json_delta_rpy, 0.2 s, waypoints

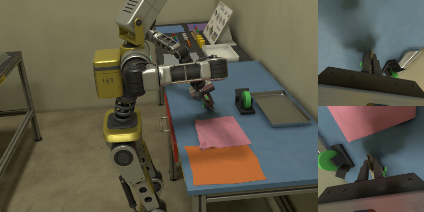R 386 89 933, 44 15 -88, -90 7 -43, 14. L 368 262 943, 42 -20 -88, 90 -1 43, 4. Base. Camera 67 -1479 1713, 4 90 -44, 100 -7 -6

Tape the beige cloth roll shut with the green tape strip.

{"right": {"position": {"x": -5.3, "y": 0.7, "z": -4.0}, "rotation": {"roll": 0.1, "pitch": -0.1, "yaw": 0.0}, "grip": 0.07}, "left": {"position": {"x": -5.8, "y": -0.2, "z": -4.0}, "rotation": {"roll": -0.1, "pitch": 0.0, "yaw": 0.0}, "grip": 0.00}}
